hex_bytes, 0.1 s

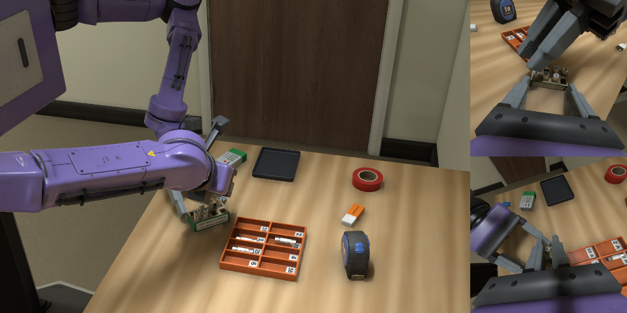R -33 617 832, 27 72 64, 92 0 -38, 17. L -73 664 841, 37 54 -75, -90 0 -44, 72. Camera 1486, -1 55 83, 100 1 0

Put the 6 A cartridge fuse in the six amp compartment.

8008008008058017F4D1A80080080080080080055E
